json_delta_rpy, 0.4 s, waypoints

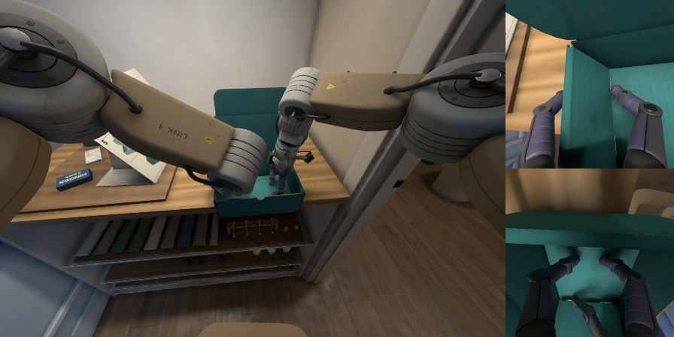R 492 -58 19, 2 15 -99, -99 -12 -4, 29, tips 0 -24 146, 0 22 146. L 498 102 27, 62 24 -75, 14 -97 -19, 48, tips 0 42 146, 0 -23 147. Base. Head 1 40. Camera 122 1 413, 76 1 -65, 2 -100 0

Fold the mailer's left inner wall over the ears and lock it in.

{"right": {"position": {"x": -1.5, "y": -0.4, "z": -11.8}, "rotation": {"roll": -0.2, "pitch": -0.4, "yaw": 0.3}, "grip": 0.44, "thumb": {"thumb_x": 0.0, "thumb_y": 0.1, "thumb_z": 0.0}, "index": {"index_x": 0.0, "index_y": 25.5, "index_z": 5.1}}, "left": {"position": {"x": -0.3, "y": 6.3, "z": 1.0}, "rotation": {"roll": -5.9, "pitch": -0.5, "yaw": 0.0}, "grip": 0.14, "thumb": {"thumb_x": 0.0, "thumb_y": -16.6, "thumb_z": -3.0}, "index": {"index_x": 0.0, "index_y": 21.7, "index_z": -7.9}}, "base": {"forward": -0.1, "left": -0.2, "turn_left": 0.0}, "head": {"pan": -0.1, "tilt": 0.1}}
